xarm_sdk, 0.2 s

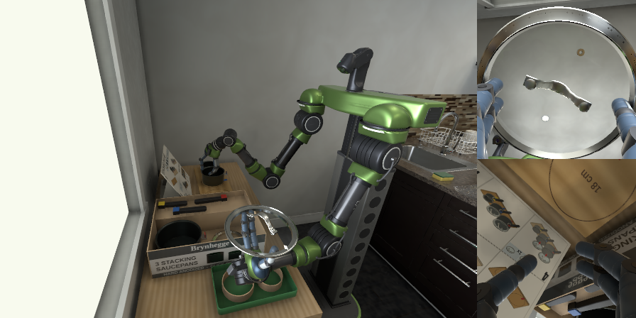R 611 -316 215, 29 1 -96, -73 64 -22, 42, tips 0 -30 146, 12 29 147, -12 29 147. L 554 368 366, 0 0 100, -17 99 0, 122, tips 0 72 147, 12 -67 149, -12 -68 149. Base. Camera 730 784 768, -24 -88 -40, -97 25 3
right.set_servo_cartesian([611.2, -316.1, 214.9, -167.3, 11.3, -128.8])
right.set_gripper_position(285)
right.move_thumb(0.0, -30.4, 145.8)
right.move_index(11.5, 29.0, 146.6)
right.move_middle(-11.5, 29.0, 146.7)
left.set_servo_cartesian([553.5, 368.1, 365.5, -0.1, 0.1, 9.9])
left.set_gripper_position(823)
left.move_thumb(0.0, 71.9, 146.7)
left.move_index(11.5, -66.8, 148.9)
left.move_middle(-11.5, -67.6, 148.6)
base.move(0.0, 0.0, 0.0)

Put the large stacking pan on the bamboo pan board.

right.set_servo_cartesian([621.4, -246.6, 219.1, -164.8, 9.4, -124.8])
right.set_gripper_position(294)
right.move_thumb(0.0, -30.7, 146.0)
right.move_index(11.5, 29.8, 146.8)
right.move_middle(-11.5, 29.9, 146.9)
left.set_servo_cartesian([553.3, 368.2, 366.8, 0.0, 0.1, 9.9])
left.set_gripper_position(850)
left.move_thumb(0.0, 98.5, 131.2)
left.move_index(11.5, -90.2, 138.1)
left.move_middle(-11.5, -90.3, 138.0)
base.move(0.1, 0.0, 0.0)
